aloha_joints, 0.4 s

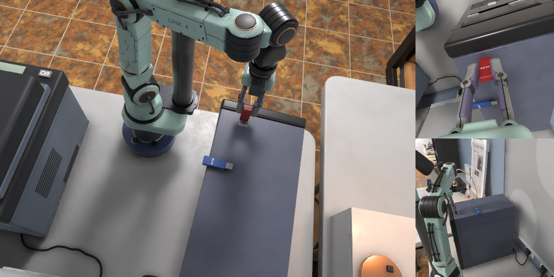R joints -129 -1 -65 85 -62 97 130, 97 257 435, 10 0 -99, 6 100 0, 17. Camera 433 190 979, -42 0 -91, -16 98 8
[-2.254, -0.015, -1.131, 1.476, -1.080, 1.694, 2.263, 0.18]

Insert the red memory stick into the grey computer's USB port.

[-2.254, -0.015, -1.130, 1.476, -1.077, 1.694, 2.260, 0.49]
